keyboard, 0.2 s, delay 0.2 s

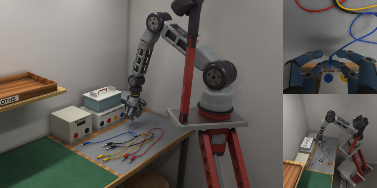R -16 803 1703, -5 100 3, -61 -1 -79, 30, tips 18 -23 131, 18 23 131, -18 12 145, -18 -9 144. Base. Camera 861, 2 35 94, 100 -5 0

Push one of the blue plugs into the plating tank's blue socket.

> a1 f1 w1 x1
